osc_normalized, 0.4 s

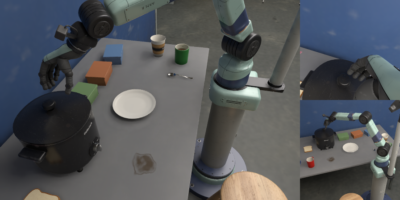R 569 495 303, 5 41 -91, 100 -7 2, 59, tips 15 10 124, 21 84 126, 4 84 125, -12 85 122, -27 86 109. Camera 154 912 705, 22 -71 -67, -96 -26 -3

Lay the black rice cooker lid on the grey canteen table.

[0.165, 0.023, -0.018, -0.030, 0.010, 0.071, -0.23, 0.000, 0.000, 0.000, 0.000, 0.000, 0.000, 0.000, 0.000, 0.000, 0.000, 0.000, 0.000, 0.000, 0.000, 0.000]
